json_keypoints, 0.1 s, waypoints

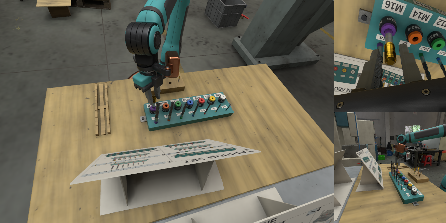R 397 -252 121, 24 8 -97, -34 94 -1, 27. Camera 751 -438 627, -46 33 -83, 45 89 11
{"arm": {"points": [367.7, -262.4, 236.7, 405.1, -274.6, 120.9, 388.8, -230.1, 120.6]}}

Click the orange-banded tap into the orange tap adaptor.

{"arm": {"points": [366.9, -262.9, 235.5, 405.0, -274.7, 119.9, 388.9, -230.1, 119.8]}}
